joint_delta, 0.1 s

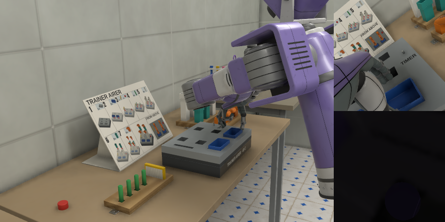R joints 91 43 -32 62 92 -115 -86, 528 -309 242, 0 0 -100, -26 97 0, 62, tips 15 8 125, 24 85 126, 6 85 126, -10 40 66. L joints 96 -3 -90 96 33 -109 112, 447 -119 123, 1 -1 -100, -94 -35 0, 62, tips 15 -8 125, 24 -85 126, 6 -85 125, -10 -40 66. Torso joints 408. Base. Camera -437 885 563, 77 -58 -27, -62 -79 -4

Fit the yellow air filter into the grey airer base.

R500500500500500500500501t500500500i500500500m500500500r500500499 L504508503513503499494499t500498500i500502500m500503500r500500499 B500500500
